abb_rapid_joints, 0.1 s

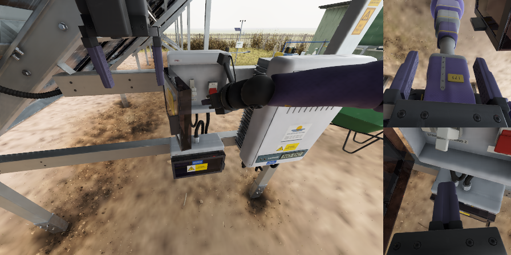R joints -45 133 45 108 -119 22 -117, 477 -123 1376, 80 37 -47, 41 -91 -2, 0. L joints 136 12 -95 60 -52 115 -125, 325 40 1500, 0 0 -100, 0 -100 0, 68. Torso joints 618. Camera 106 -16 1557, 79 -13 -60, -16 -99 0
T_ROB_R: MoveAbsJ [-45.0,132.6,45.5,108.0,-119.1,22.4,-116.9], vmax, fine, tool0;
T_ROB_R: g_MoveTo 0.0;
T_ROB_L: MoveAbsJ [136.4,12.1,-95.1,60.1,-51.6,115.2,-125.2], vmax, fine, tool0;
T_ROB_L: g_MoveTo 68.0;
Set_torso [618.5];

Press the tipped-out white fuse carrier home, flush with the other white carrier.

T_ROB_R: MoveAbsJ [-53.7,131.0,52.5,106.7,-133.8,22.3,-109.6], vmax, fine, tool0;
T_ROB_R: g_MoveTo 0.2;
T_ROB_L: MoveAbsJ [136.4,12.1,-95.0,60.2,-51.5,115.2,-125.1], vmax, fine, tool0;
